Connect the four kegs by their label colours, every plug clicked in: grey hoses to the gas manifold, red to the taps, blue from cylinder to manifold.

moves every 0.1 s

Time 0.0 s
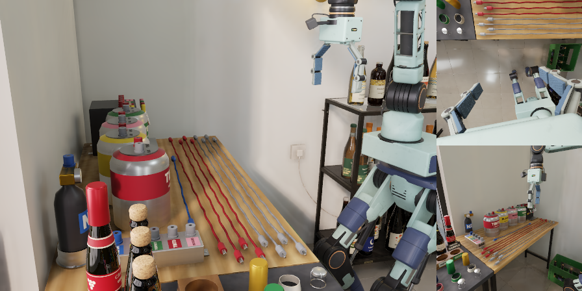C517 R581547527501600500454500589138e646478584

hold
B503499499
B510495495
B520490490
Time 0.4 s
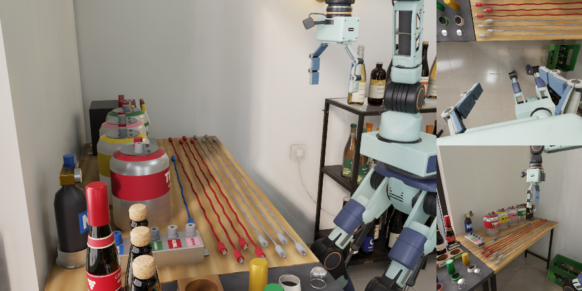C517 R579547527500600500454500589138e644478584

B530484485
B539480481
B546476478
B552474475
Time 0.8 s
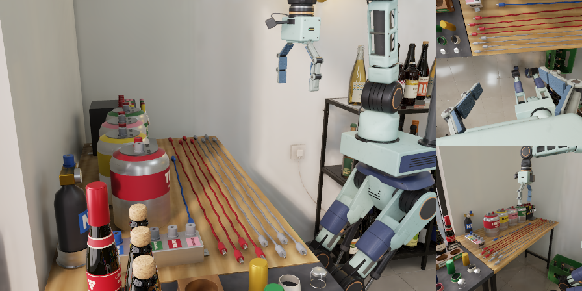C517 R556547532500600500459500591138e625478586

B555472473
B558470471
B558469471
B555471473
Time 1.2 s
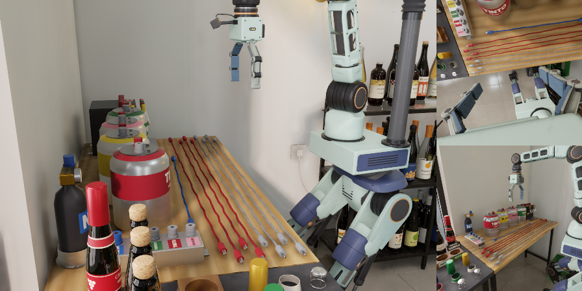C517 R517548544501600500468500595138e595478590

B552473475
B547476477
B541479479
B534483483
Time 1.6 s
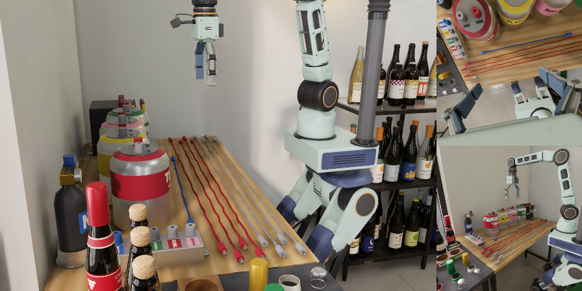C517 R491548555501600500475500597138e570478596

B525488488
B515492493
hold
hold
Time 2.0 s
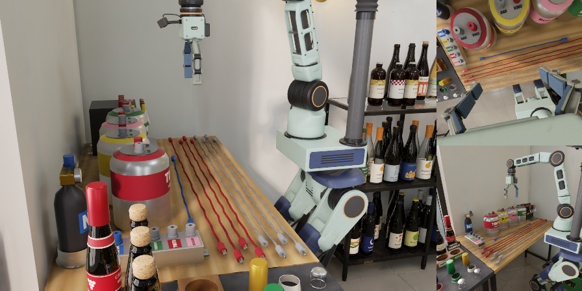C517 R484547558501600500477500597138e561478598

hold
hold
hold
hold
R500504498499503499486
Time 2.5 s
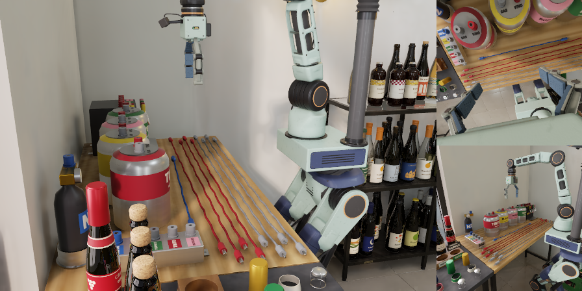C517 R485547558501600500477500597138e562478598

R499510495497507497473
R498519492495513494500
R498526489493519491466
R498531486492523490500
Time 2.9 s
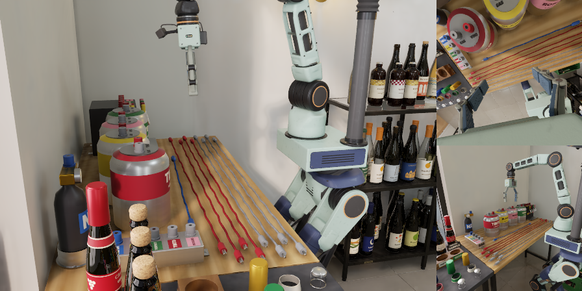C517 R484555554508599492496508600106e558480596

R498534485491524489478
R498534484490525489500
R498534485490525489478
R499534485490525489500
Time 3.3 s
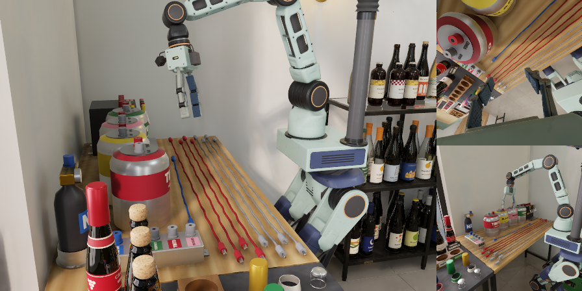C517 R483570547519595474535519592079e550482594

R499535485490525490479
R499534485491525490500
R500534486491525489479
R500534485490524490500
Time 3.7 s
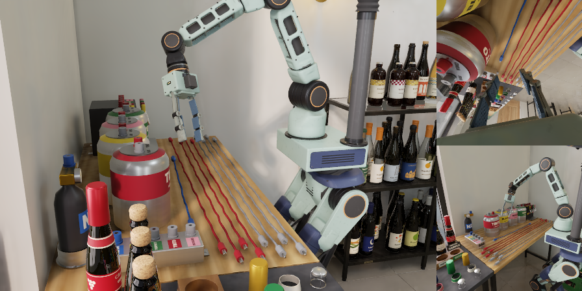C517 R483585540520586453570521568052e544485593

R501534485490524490478
R501534485491525489500
R501535484491525489500
R502535483490525490500
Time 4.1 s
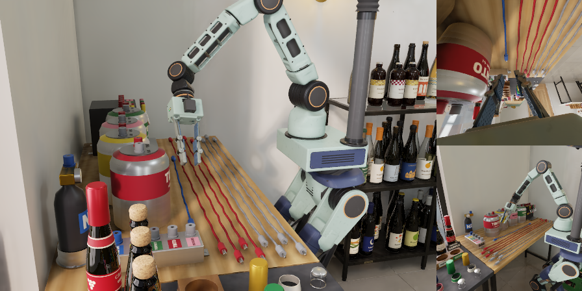C517 R483601533512575435593514534030e537489593

R502534484491524490500
R501534486492521491500e481514494
R501536486493518493500
R501534489496512496500
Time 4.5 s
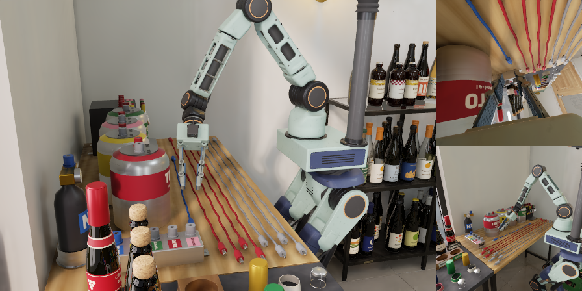C517 R484617527499566424600502500030e528496590

R501529492498506498500
R500522494
R500514497
R500506499500500500500
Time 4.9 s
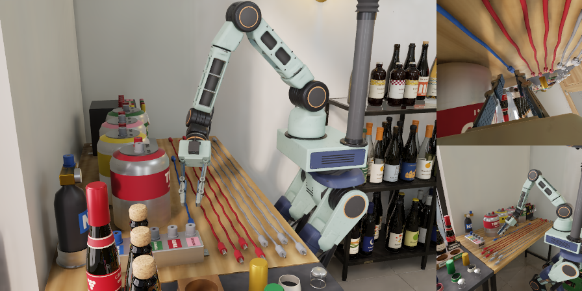C517 R484626524496564423600500495030e521502588

hold
hold
hold
hold
R502502492500500500503
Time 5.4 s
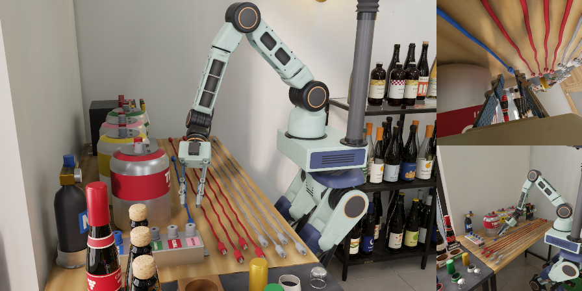C517 R484627524496564423600500495030e521502588

R503505483
R503508477
R503510478500501500500
R502512483
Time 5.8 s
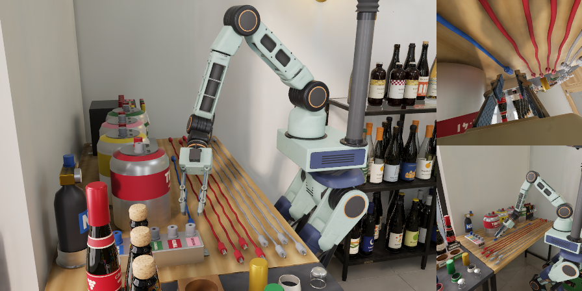C517 R485630516496564423600500495033e520505584

R500514491
R500512497
R500508499
R500504500
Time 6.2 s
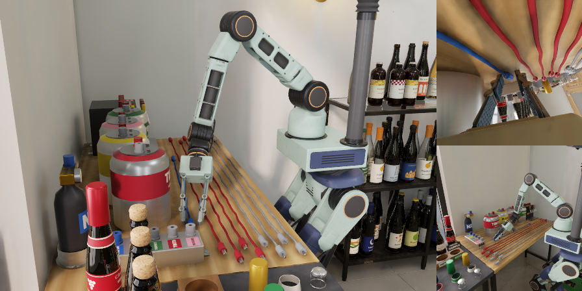C517 R485635513496564423600500494033e517509581

hold
hold
R500503500501500500490
R500503500501500500490
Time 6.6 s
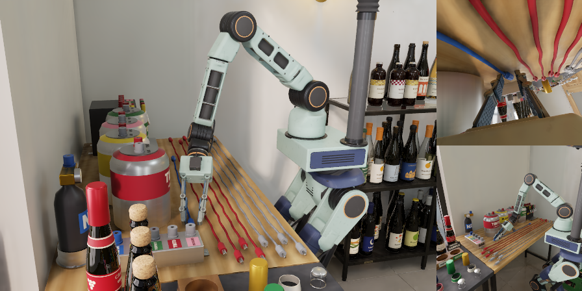C517 R485635513496564423600500494029e517509581

R500503500501500500490
R499503500501500501490
R499503500501500501490
R499503501500500500490
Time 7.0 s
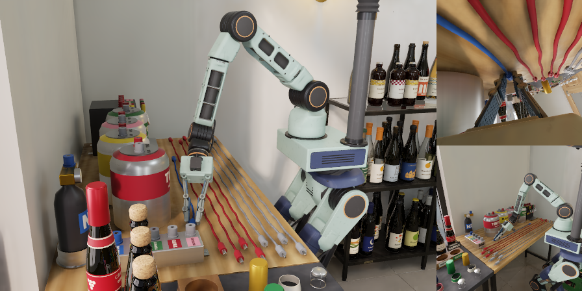C517 R485635513496564423600500495017e517509581

R498503501500500500491
R499503501501501500491
R499503501501501500492
hold
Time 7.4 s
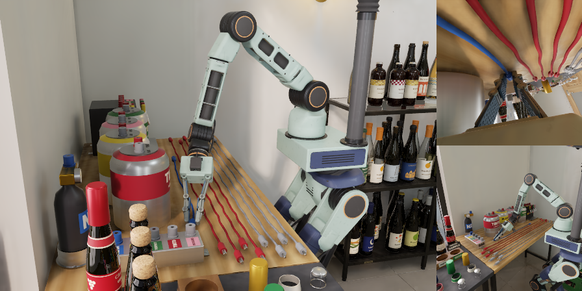C517 R485635513496564423600500494016e517509581

hold
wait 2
R499497501
R499491500501500501500
R501480497501498502500
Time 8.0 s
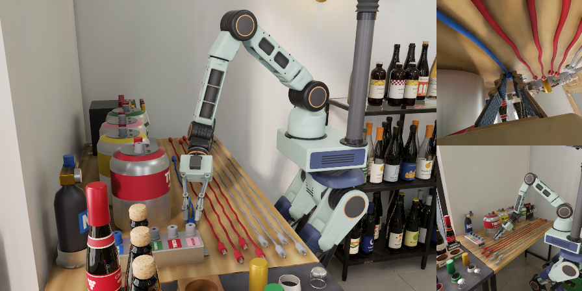C517 R485633513495564423600500494016e518507582

R503473494501496503500
R506471488503493506500
R509472481504489510500
R511474474505485513500
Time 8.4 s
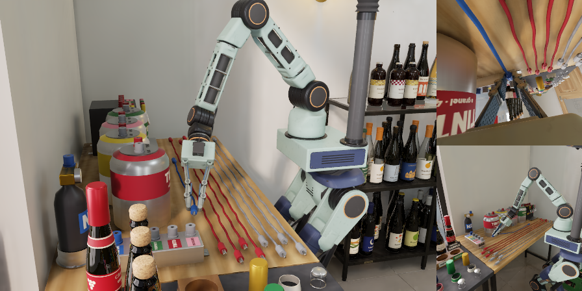C517 R488621508497567426599510505016e528499582

R512477471507483515500
R511478470508482515500
R509478470508482515500
R500482474509482514500
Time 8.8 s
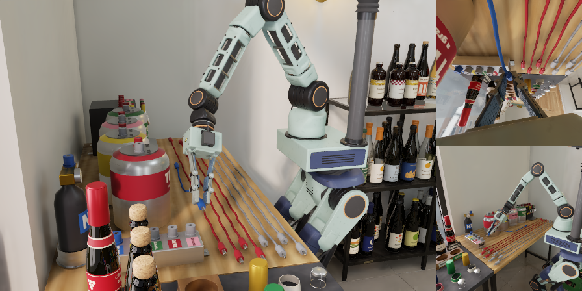C517 R493611495500575434589529534016e538493578

R490486478510482514500
R479490482511482514500
R471493485512482516500
R468494487512483516500
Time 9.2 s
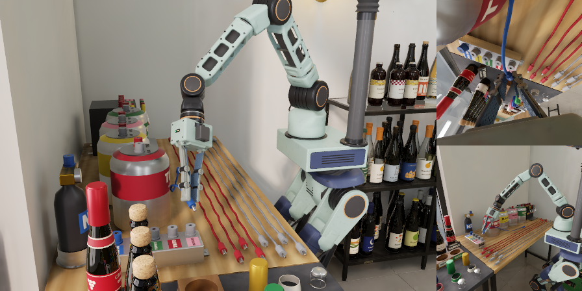C517 R486607487500584445571538559016e541497568

R468494487513483517500
R469495486514484518500e505519469
R470495485514484518500
R472495485515484520500
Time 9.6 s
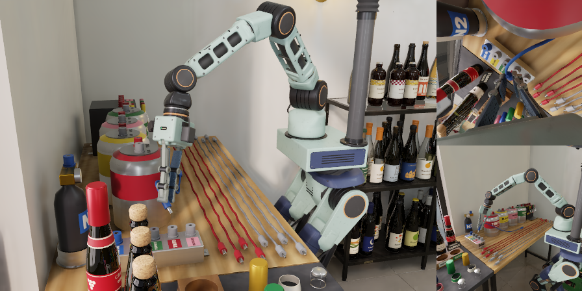C517 R471604480488593465539537584016e542505555

R473496486515485521500
R474496485515485522500
R474498485514484522500
R476499487514484523500
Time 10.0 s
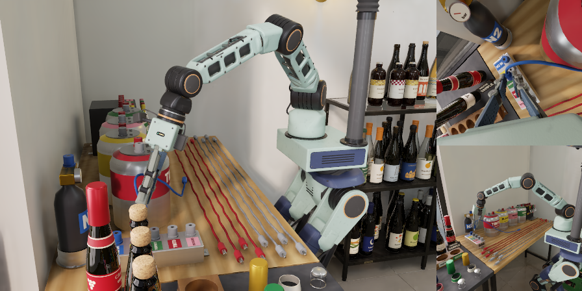C517 R459602474465592480507524597016e546515544

R477500488513485523500
R480502489511487520500
R483505491509489517500
R487507494506492512500
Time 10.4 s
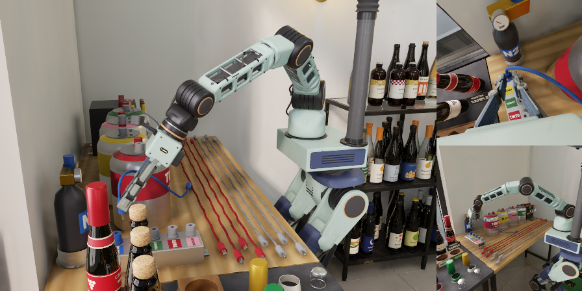C517 R450603470444582486484506599016e552522536

R491508496503495507500
R494508499501498503500
R498506500500499501500
hold
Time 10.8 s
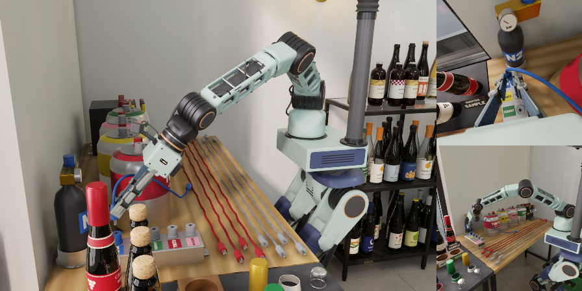C517 R447606468437576485477500597016e553525534

hold
R500500500
hold
R500501501
R499506502
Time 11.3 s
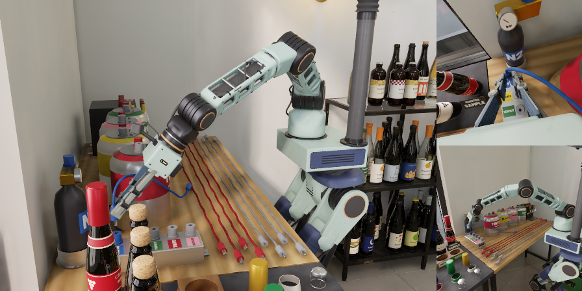C517 R447607468437576485477500597016e553525534

R499511502500500499500
R499514502
R499513502
R500512501
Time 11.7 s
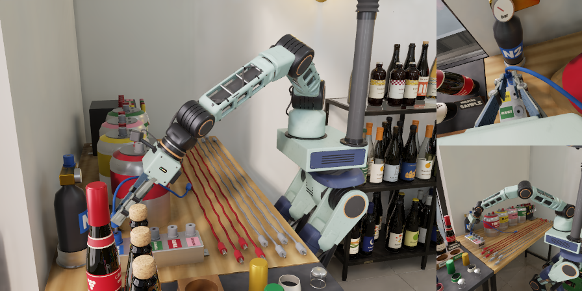C517 R446612469438577485477501597016e552527534

R500511500
R501514500501500498500
R501521500501500496500
R502525501501500496500
